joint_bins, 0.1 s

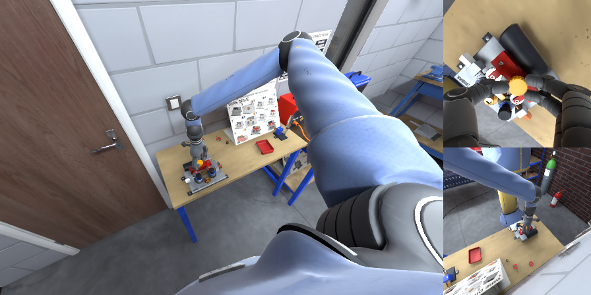R joints 98 34 -123 108 -61 -2 -157, 704 -183 82, 0 0 -100, 75 -67 0, 26, tips 0 -25 158, 15 23 160, -15 23 160. Torso joints 818. Base. Camera 130 -42 815, 62 -30 -72, -44 -90 0

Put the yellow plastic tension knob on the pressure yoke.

126 129 131 128 125 127 153 18 128 128 128 128 128 128 128 128 128 128 128 128 128
